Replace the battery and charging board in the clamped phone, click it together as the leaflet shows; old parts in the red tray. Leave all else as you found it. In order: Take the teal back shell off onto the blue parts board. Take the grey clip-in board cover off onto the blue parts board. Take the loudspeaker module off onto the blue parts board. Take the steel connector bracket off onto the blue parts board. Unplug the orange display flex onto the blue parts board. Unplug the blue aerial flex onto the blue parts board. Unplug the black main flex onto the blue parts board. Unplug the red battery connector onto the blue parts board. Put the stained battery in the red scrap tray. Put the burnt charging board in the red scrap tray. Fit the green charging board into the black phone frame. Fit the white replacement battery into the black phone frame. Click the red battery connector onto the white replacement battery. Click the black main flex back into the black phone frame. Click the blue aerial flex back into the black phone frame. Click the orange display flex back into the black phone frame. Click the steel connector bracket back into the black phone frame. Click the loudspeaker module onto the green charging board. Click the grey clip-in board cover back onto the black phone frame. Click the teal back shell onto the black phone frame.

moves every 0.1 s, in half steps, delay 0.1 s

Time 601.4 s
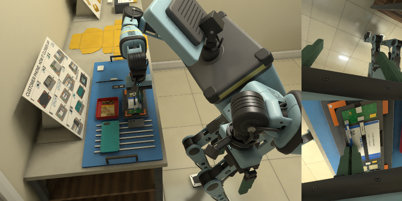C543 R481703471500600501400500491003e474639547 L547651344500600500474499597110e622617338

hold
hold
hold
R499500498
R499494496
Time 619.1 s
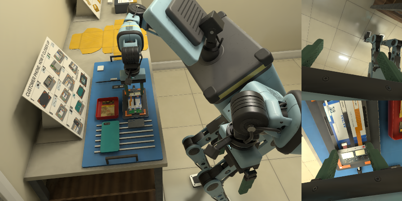C543 R475701481500600501400500491050e478640558 L547651344500600500474499597110e622617338

hold
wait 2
R500502500
R500508500
R500514500
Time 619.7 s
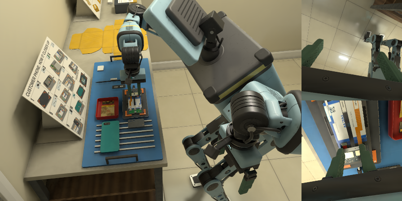C543 R475701481500600501400500491030e478640558 L547651344500600500474499597110e622617338

R500516500
R500514500
R500518500
R500520500
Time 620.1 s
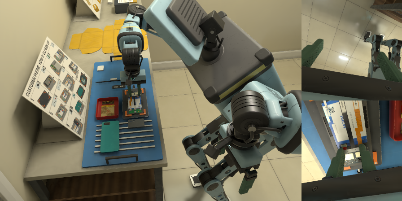C543 R474703481499600500400499491030e478641558 L548651344500600500474499597110e622617338

hold
hold
R500514500
R500506500
R500498500
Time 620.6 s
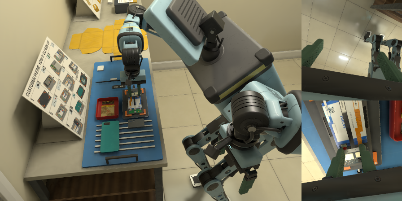C543 R474703481500600501400500491030e478641558 L548651344500600500474499597110e622617338

R499486503500500500540
R487476513500500500540
R475474525500500500540e515492527
R457482543498500501530e522500535
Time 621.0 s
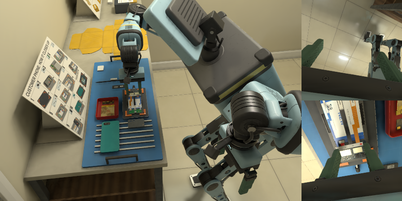C543 R473700483500600501400500491054e478640559 L548651344500600501474499597110e622617338

R445490556e527504544
R440496562500500500500
R442500561
R450506552
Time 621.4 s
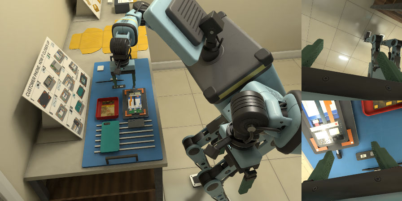C543 R461698495500600500400500491077e484641567 L547651344500600500474499597110e622617338

R459510541
R473512526
R484512516
hold
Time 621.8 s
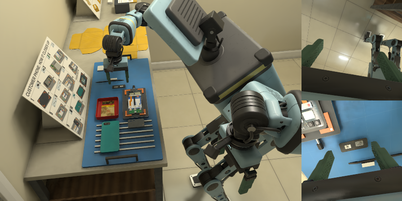C543 R453700502500600500400500491077e486644572 L547651344500600500474499597110e622617338

hold
R500500500
hold
R500502500
R500516500
R500530500
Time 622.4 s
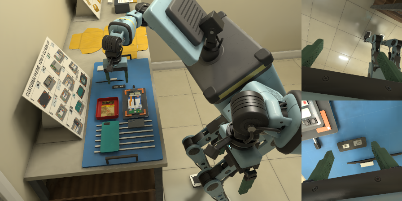C543 R453700503500600500400500491077e487645573 L547651344500600500474499597110e622617338

R500530500
R500524500
R500516500
R501510502
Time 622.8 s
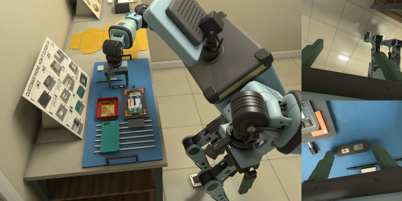C543 R453706503500600500400500491077e486647573 L547651344500600500474499597110e622617338

hold
R500502500
R499500498500498500475
hold
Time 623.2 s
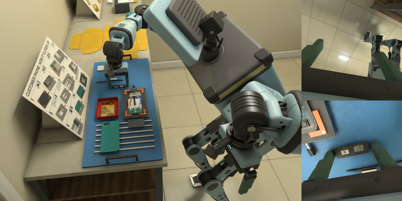C543 R453708503500600500400500491077e486648573 L547651344500600500474499597110e622617338

R500500500
hold
hold
R500492500
R500482500
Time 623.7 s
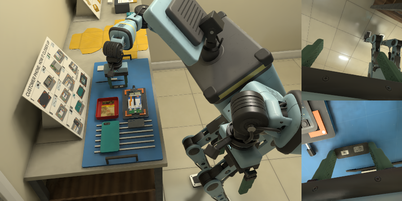C543 R453708503500600500401500490066e486648573 L547651344500600500474499597110e622617338

R500470500e501484497
R501466497e501482496
R507470483e493484485
R518478465e486484477
